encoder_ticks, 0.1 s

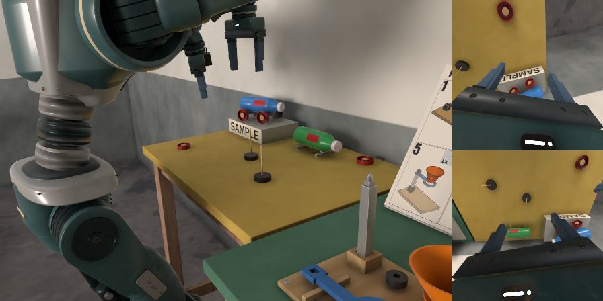R joints 103 23 -91 97 -78 92 -105, 436 -48 262, 0 0 -100, 2 100 0, 91. L joints 103 45 -107 114 82 -79 34, 455 184 179, 22 8 -97, 57 80 20, 88. Torso joints 413. Base. Camera -246 -793 353, 59 74 -31, 77 -64 -6
3219,2308,1010,3153,1164,3098,859,91,3225,2554,826,3349,2978,1152,2437,88,413,0,0,2048

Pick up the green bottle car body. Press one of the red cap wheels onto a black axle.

3200,2368,995,3134,1138,3093,795,60,3217,2456,812,3309,2945,1179,2408,69,412,0,0,2048
